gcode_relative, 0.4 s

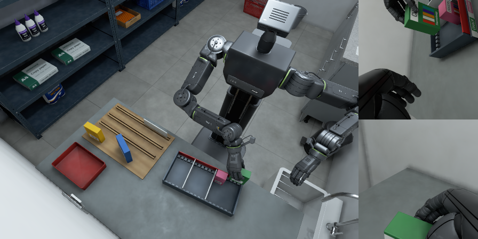R 496 186 201, -11 55 -83, 98 20 0, 29, tips 12 18 104, 18 59 105, 4 59 105, -10 58 102, -22 57 92. L 381 408 216, 33 38 -86, -78 63 -2, 65, tips 12 0 105, 18 -78 105, 3 -78 106, -10 -78 102, -23 -79 90. Base. Camera 968 83 1121, -50 -25 -83, -53 84 6

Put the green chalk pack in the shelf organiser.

T1 G91 G1 X-0.4 Y0.3 Z-2.1 A0.0 B0.0 C0.0 S14.0
T2 G91 G1 X-0.1 Y-0.3 Z0.2 A0.0 B0.0 C0.0 S64.9
